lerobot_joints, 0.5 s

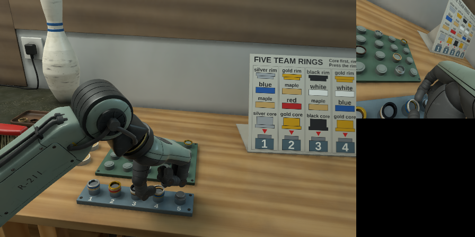R joints 64 0 122 8 -85 -12, 327 -395 37, 0 -1 -100, 64 -77 1, 9, tips 22 35 129, 24 74 131, 8 53 78, -13 50 69. Torso joints 661. Camera -110 -392 414, 90 -7 -42, -6 -100 4
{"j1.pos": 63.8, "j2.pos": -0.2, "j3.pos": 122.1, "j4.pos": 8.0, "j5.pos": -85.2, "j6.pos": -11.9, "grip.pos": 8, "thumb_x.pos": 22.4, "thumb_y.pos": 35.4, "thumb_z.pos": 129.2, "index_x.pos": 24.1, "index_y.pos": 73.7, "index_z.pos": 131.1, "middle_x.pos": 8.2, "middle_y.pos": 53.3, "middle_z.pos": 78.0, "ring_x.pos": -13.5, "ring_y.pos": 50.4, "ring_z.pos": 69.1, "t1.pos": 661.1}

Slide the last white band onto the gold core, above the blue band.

{"j1.pos": 63.6, "j2.pos": -0.2, "j3.pos": 121.7, "j4.pos": 7.9, "j5.pos": -84.8, "j6.pos": -11.8, "grip.pos": 0, "thumb_x.pos": 22.6, "thumb_y.pos": 38.6, "thumb_z.pos": 127.8, "index_x.pos": 24.8, "index_y.pos": 69.2, "index_z.pos": 129.0, "middle_x.pos": 8.2, "middle_y.pos": 53.3, "middle_z.pos": 77.9, "ring_x.pos": -13.5, "ring_y.pos": 50.5, "ring_z.pos": 69.0, "t1.pos": 661.1}
